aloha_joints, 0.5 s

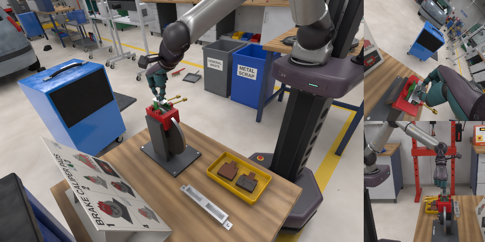R joints 4 43 -12 74 -33 54 88, 634 -214 1095, 1 1 -100, 14 -99 0, 4, tips 16 32 124, 16 59 125, 7 45 63, -10 43 56, -22 42 51. Torso joints 792. Base. Camera 905 360 1450, -42 -68 -61, -81 58 -10
[0.064, 0.759, -0.211, 1.297, -0.571, 0.939, 1.541, 0.04, 0.016, 0.032, 0.124, 0.016, 0.059, 0.125, 0.007, 0.045, 0.063, -0.010, 0.043, 0.056, -0.022, 0.042, 0.051, 0.792, 0.000, 0.000, 0.000]

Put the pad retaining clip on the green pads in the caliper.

[0.053, 0.809, -0.226, 1.319, -0.579, 0.880, 1.590, 0.00, 0.018, 0.040, 0.122, 0.017, 0.051, 0.123, 0.007, 0.045, 0.063, -0.011, 0.042, 0.056, -0.021, 0.041, 0.052, 0.792, 0.000, 0.000, 0.000]
